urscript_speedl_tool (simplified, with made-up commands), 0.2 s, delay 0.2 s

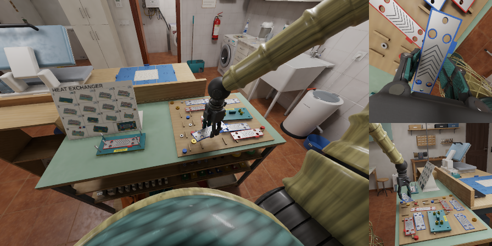R 133 472 417, 1 100 0, 46 0 -89, 55. Base. Head -19 46. Camera 597, 0 71 70, 100 0 0

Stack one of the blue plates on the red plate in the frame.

speedl(in_tool([-0.153, -0.146, -0.003, -0.02, 0.00, -1.33]), a=5)
rq_move(150)
set_base([0.000, 0.000, 0.00])
set_head([0.00, 0.00])
